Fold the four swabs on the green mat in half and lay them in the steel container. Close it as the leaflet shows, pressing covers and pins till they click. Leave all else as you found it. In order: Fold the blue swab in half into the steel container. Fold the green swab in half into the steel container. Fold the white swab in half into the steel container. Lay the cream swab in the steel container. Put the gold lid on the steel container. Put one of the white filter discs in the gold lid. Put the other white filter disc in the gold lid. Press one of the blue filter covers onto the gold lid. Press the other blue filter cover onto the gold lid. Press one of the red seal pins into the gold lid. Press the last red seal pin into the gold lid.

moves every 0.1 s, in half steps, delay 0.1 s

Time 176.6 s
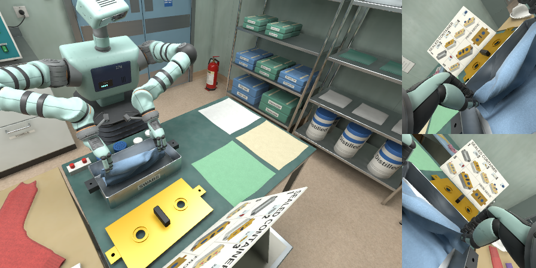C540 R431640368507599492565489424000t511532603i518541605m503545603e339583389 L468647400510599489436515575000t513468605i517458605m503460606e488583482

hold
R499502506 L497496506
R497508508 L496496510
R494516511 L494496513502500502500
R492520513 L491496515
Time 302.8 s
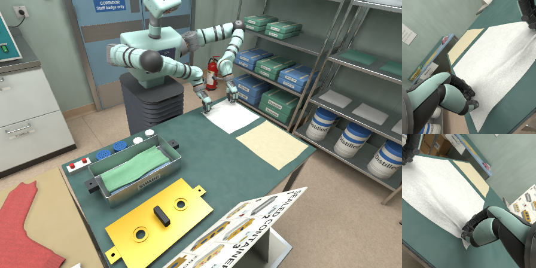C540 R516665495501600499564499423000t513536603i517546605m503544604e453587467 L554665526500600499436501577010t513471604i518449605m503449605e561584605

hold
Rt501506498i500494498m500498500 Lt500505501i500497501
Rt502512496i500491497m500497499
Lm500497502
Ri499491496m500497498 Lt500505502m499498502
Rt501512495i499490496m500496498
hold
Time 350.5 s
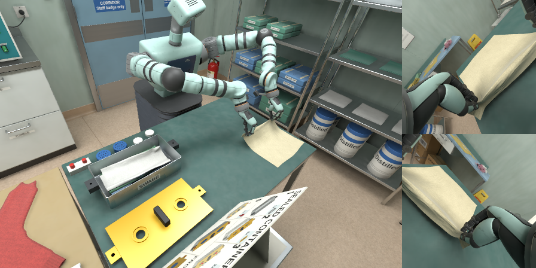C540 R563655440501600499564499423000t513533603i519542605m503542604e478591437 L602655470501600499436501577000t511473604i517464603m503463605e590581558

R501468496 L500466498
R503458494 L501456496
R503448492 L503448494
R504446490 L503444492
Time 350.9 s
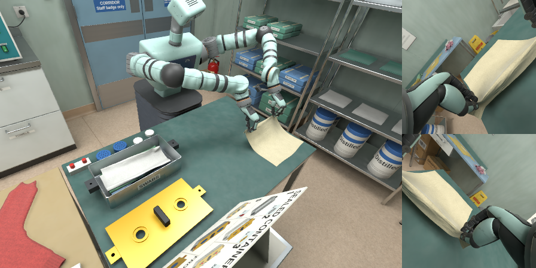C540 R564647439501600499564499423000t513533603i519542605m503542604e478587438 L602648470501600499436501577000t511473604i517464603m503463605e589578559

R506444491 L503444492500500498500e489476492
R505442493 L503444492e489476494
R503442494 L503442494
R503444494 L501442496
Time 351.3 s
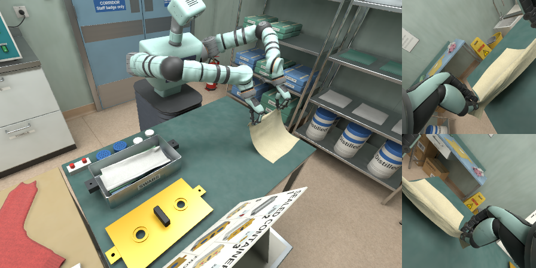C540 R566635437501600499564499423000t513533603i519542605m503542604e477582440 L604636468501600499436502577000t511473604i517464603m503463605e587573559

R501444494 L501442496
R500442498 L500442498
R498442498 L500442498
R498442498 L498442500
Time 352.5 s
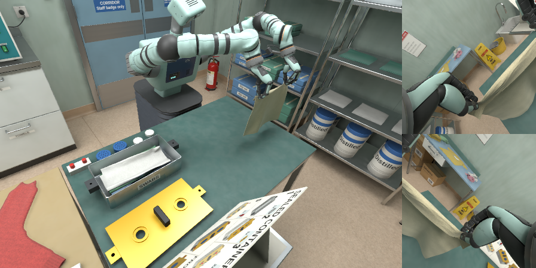C540 R564602435501600498564498423000t513533603i519542605m503542604e474566446 L601602466501600499436502577000t511473604i517464603m503463605e581563560

R457478490502500500500 L457478490
R451482489e464500473 L451482489500498500500
R447486489e460500473 L447488489
R446492486 L445490488
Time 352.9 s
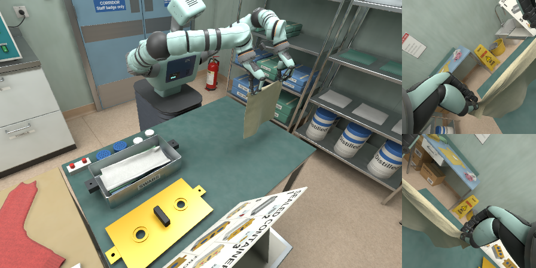C540 R554598432501600499564499423000t513533603i519542605m503542604e466563441 L592598464501600499436502577000t511473604i517464603m503463605e578558558

R445490488 L443492488
R445490488 L443490488
R445490488 L445490488
R445490488 L445490488
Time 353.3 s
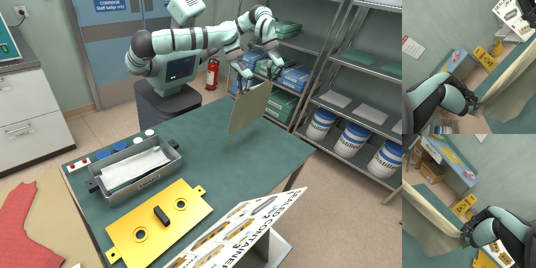C540 R543596429501600499564499423000t513533603i519542605m503542604e454561436 L580597461501600499436502577000t511473604i517464603m503463605e574554555

R445490488 L445490488
R445490488500498502500 L445490490
R445490488 L445490490
R445490488 L445492488502500500500
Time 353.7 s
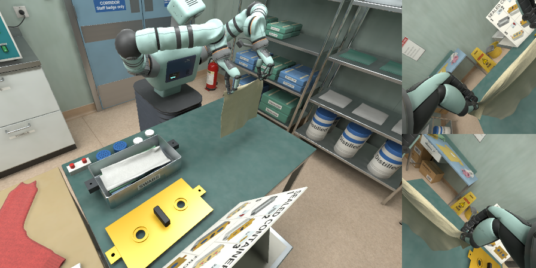C540 R531595427501600499565499424000t513533603i519542605m503542604e443561433 L568595458501600499436502577000t511473604i517464603m503463605e570551551

R447490489 L447490489
R447490489 L447490489
R447488489 L447490491
R445488488 L445490490
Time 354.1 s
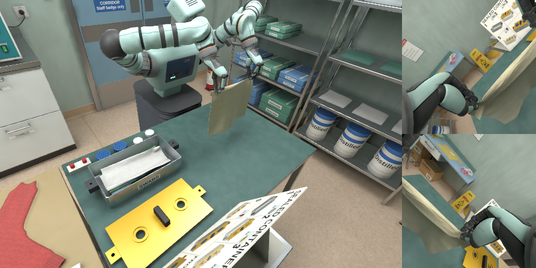C540 R519593424501600499565499424000t513533603i519542605m503542604e431561432 L556594455501600500436501576000t511473604i517464603m503463605e564547546

R447490489502500502500 L445490490
R447490489 L447490491500498502500
R447490489 L447492491
R447490489 L447490491
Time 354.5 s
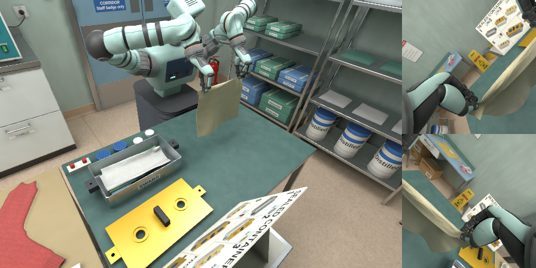C540 R507591421500600500565500424000t513533603i519542605m503542604e420562432 L544592452501600500435500576000t511473604i517464603m503463605e557544541

R447490491 L447490491
R447490491 L447490491e461490477
R447490491 L447490491e464494475
R453490492 L453492492e478506474
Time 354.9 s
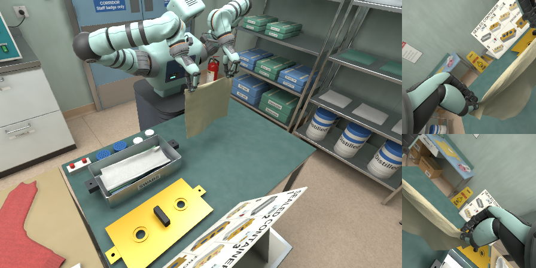C540 R495590418500600500565500424000t513533603i519542605m503542604e409565433 L532591449501600500435500576000t511473604i517464603m503463605e549542537

R461490493500498500500 L461492493e486510475
R470492495 L470494495
R478494496 L478494498
R486494500 L486496502
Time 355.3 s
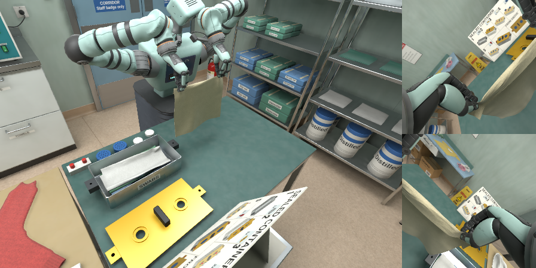C540 R487589416500600500565500424000t513533603i519542605m503542604e400568435 L523590447501600500435500576000t511473604i517464603m503463605e544542532

hold
hold
hold
hold
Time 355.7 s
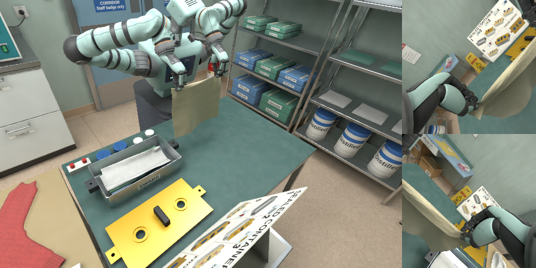C540 R485588415500600500565500424000t513533603i519542605m503542604e399568435 L522590447501600500435500576000t511473604i517464603m503463605e543542532

hold
R501496506 L501496504
R503496507 L503496505
hold
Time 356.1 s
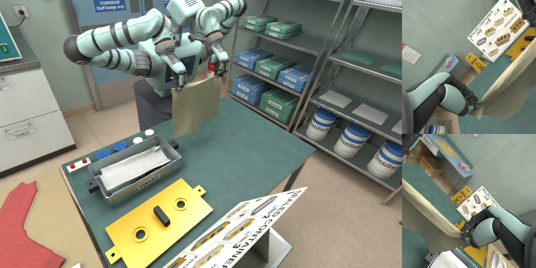C540 R485588416500600500565500424000t513533603i519542605m503542604e399568435 L522590447501600500435500576000t511473604i517464603m503463605e543542532

L501496504
hold
hold
hold
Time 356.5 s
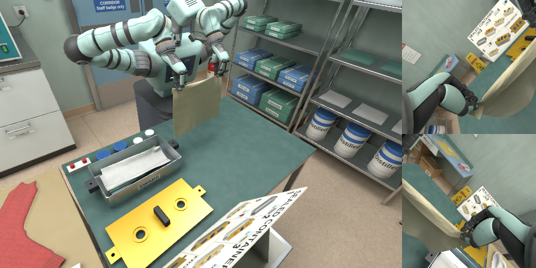C540 R486588416500600500565500424000t513533603i519542605m503542604e399568435 L522589447501600500435500576000t511473604i517464603m503463605e543542532

hold
hold
hold
hold
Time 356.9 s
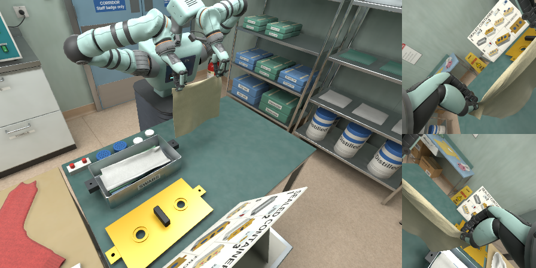C540 R486588416500600500565500424000t513533603i519542605m503542604e399568435 L522589447501600500435500576000t511473604i517464603m503463605e543542532

hold
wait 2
B500498500
B499490500
B497479500
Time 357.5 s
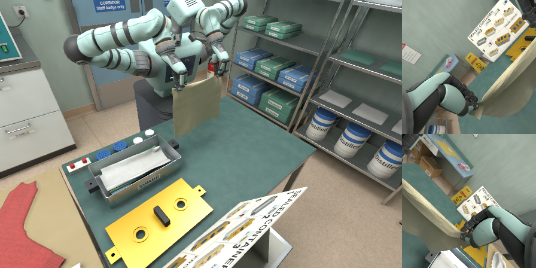C540 R486588416500600500565500424000t513533603i519542605m503542604e399568435 L522589447500600500435500576000t511473604i517464603m503463605e543542532

B496468500
B495457499
B494449499
B493443499
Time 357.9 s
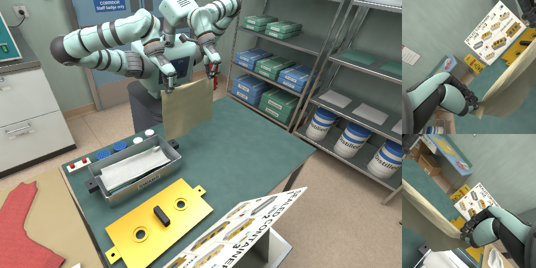C540 R475588409500600499565500424000t513533603i519542605m503542604e387568428 L512589440500600500435500576000t511473604i517464603m503463605e531542524

L500498502 B493439499
B493437499
B492438499
B492441499
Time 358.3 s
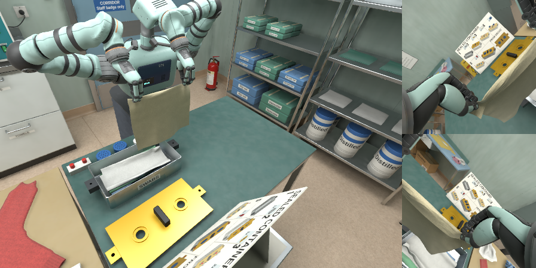C540 R451588393500600500565500424000t513533603i519542605m503542604e365568413 L488589424501600500435500576000t511473604i517464603m503463605e509542509

B493446499
B495453499
B496462499
B497472499
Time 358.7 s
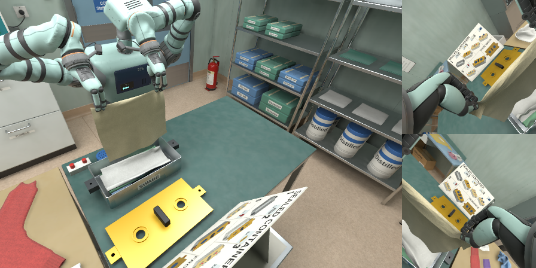C540 R430589379500600500565500424000t513533603i519542605m503542604e345568399 L466589410501600500435501576000t511473604i517464603m503463605e489542495

B498483500
hold
hold
hold
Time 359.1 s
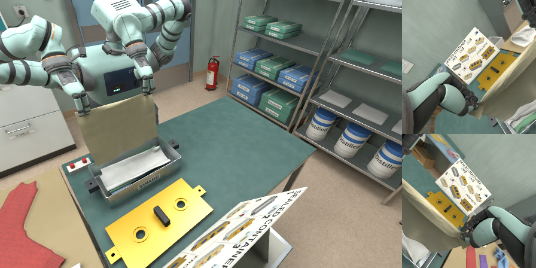C540 R423589374500600500565500424000t513533603i519542605m503542604e338568395 L460590405501600500435500576000t511473604i517464603m503463605e482542491

hold
hold
hold
hold
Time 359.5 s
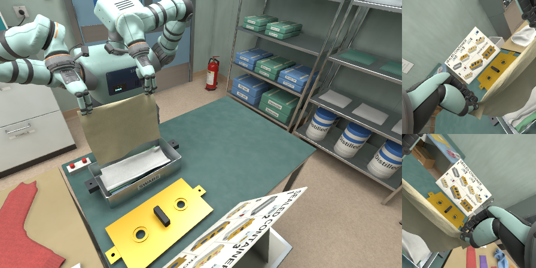C540 R424588375500600500565500424000t513533603i519542605m503542604e337568395 L461590406501600500435500576000t511473604i517464603m503463605e482542490

hold
hold
hold
hold
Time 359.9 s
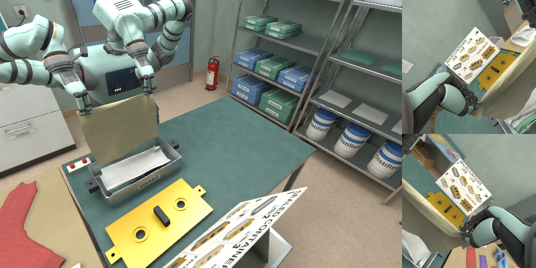C540 R424588375500600500565500424000t513533603i519542605m503542604e337568395 L461589406500600500435500576000t511473604i517464603m503463605e482542490

hold
hold
hold
hold
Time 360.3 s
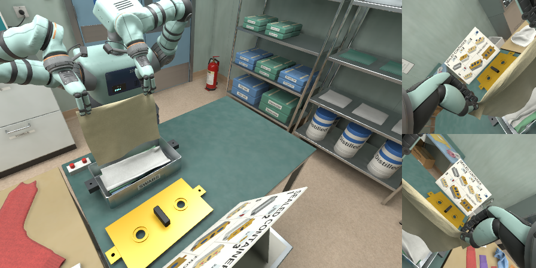C540 R423589374500600500565500424000t513533603i519542605m503542604e337568395 L460590406501600500435500576000t511473604i517464603m503463605e482542490

hold
L499498504
R499500504 L499502506
R501502508 L501506508
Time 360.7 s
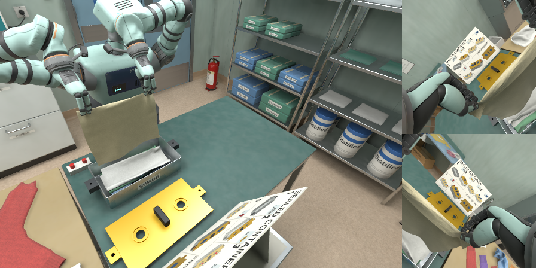C540 R423588375500600500565500424000t513533603i519542605m503542604e337568395 L460590406500600500435500576000t511473604i517464603m503463605e482542490

R502506511 L504512511
R504510513 L505518515
R504516513 L504524515
R502522513498498500500 L504528513500498500500
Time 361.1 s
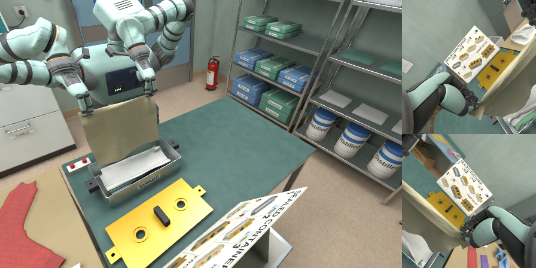C540 R424591376500600500565500424000t513533603i519542605m503542604e337568395 L461593408501600500435501576000t511473604i517464603m503463605e483542491

R500526510 L502532511
R499530506500500500500 L499532508
R499532504 L499534504
R502532502 L502534502
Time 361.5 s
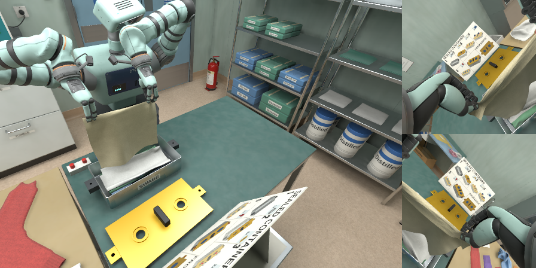C540 R424597378500600499565499424000t513533603i519542605m503542604e336570395 L461600409501600500435501576000t511473604i517464603m503463605e485543491

R505532497 L506532499
R507530493 L509530495
R512528490 L512528490
R515524486 L515526486
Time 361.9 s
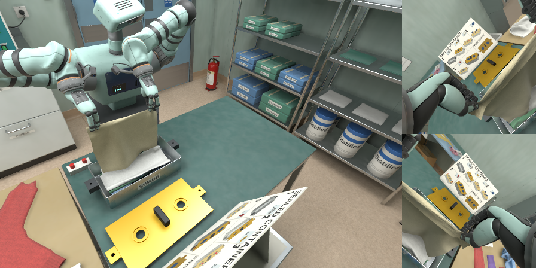C540 R425605376500600499565499424000t513533603i519542605m503542604e336572394 L462608408501600500435500576000t511473604i517464603m503463605e486545488

R517522485 L517524485
R517524485 L517522485
R515524484 L517524485
R515522482 L517524485
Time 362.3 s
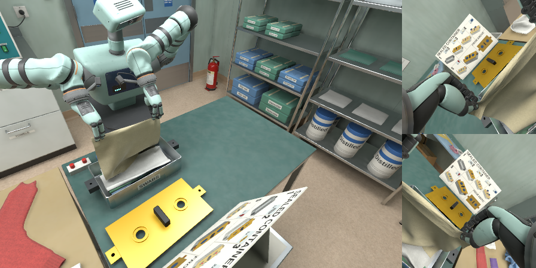C540 R429611372500600500565500424000t513533603i519542605m503542604e339574391 L466615404501600500435500576000t511473604i517464603m503463605e488549484

R517522485 L517524485
R517522485 L517522483
R515524482 L517524485
R515524484 L517524485
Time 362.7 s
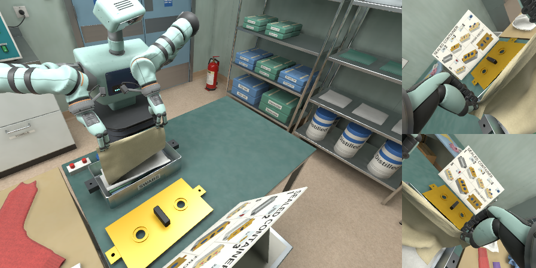C540 R432617368500600500565500424000t513533603i519542605m503542604e342575389 L469621400501600500435500576000t511473604i517464603m503463605e489554481

R517522485 L517524485
R517522485 L517524485
R515524484e522504492 L517522485
R515522484 L517524485
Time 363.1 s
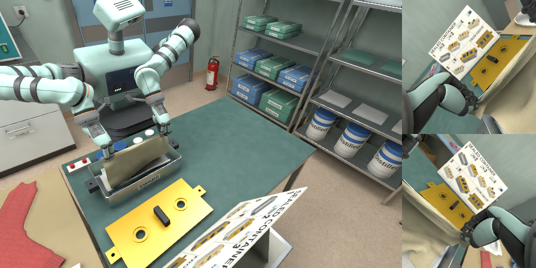C540 R436623364500600500565500424000t513533603i519542605m503542604e346577387 L473627395501600500435500576000t511473604i517464603m503463605e491559477

R517522485 L515524484
R515524484 L515524486
R510522490 L512522492
R504520499 L507522497
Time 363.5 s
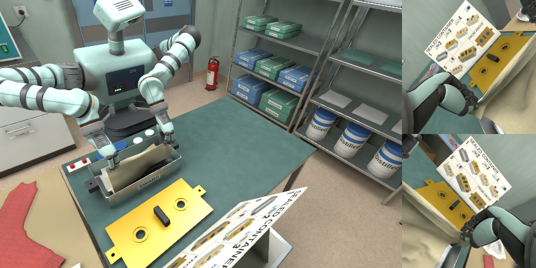C540 R440630359500600500565500424000t513533603i519542605m503542604e350578385 L477633391500600500435500576000t511473604i517464603m503463605e492564474

R494520509 L497520506
R487520518 L489520514
R484520522 L486520520
R482522523 L484520522
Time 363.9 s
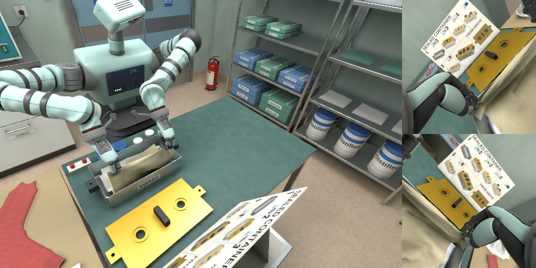C540 R439635360500600499565499424000t513533603i519542605m503542604e349580385 L476638391501600500435500576000t511473604i517464603m503463605e492566473

R482522523 L484520522
R482520523 L486520520
R482522523 L486520520
R484522522 L486520522e491500494
